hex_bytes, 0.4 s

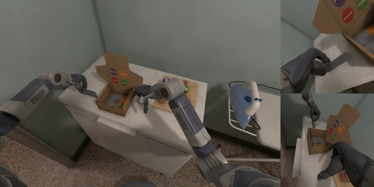R -4 524 384, -18 98 -2, -55 -8 83, 68, tips 16 -9 124, 15 103 125, 6 44 75, -10 40 66, -21 39 60. L -343 576 525, -8 99 7, -33 5 -94, 0, tips 15 -41 124, 24 -53 125, 6 -54 125, -10 -43 56, -22 -42 50. Base. Head 0 49. Camera 658, 0 76 65, 100 0 0

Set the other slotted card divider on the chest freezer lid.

985B269008BC7454B94BC800800800800800800800800800800800800800800800808801834800800800FFF80D80780B800800800800800800800800800800800800800800800800800
